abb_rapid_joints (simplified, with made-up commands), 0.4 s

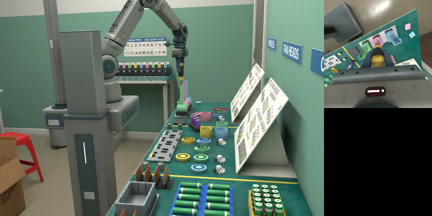R joints 47 31 19 94 -11 57 -93, 508 -289 1055, 0 0 -100, 94 -35 0, 31. Torso joints 583. Base. Camera -1285 -549 1285, 95 20 -24, 20 -98 -4
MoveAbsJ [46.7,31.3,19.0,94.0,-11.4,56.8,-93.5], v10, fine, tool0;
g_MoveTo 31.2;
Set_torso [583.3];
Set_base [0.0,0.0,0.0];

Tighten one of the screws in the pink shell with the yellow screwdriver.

MoveAbsJ [37.4,30.8,6.0,93.6,-3.4,55.6,-45.0], v150, fine, tool0;
g_MoveTo 0.2;
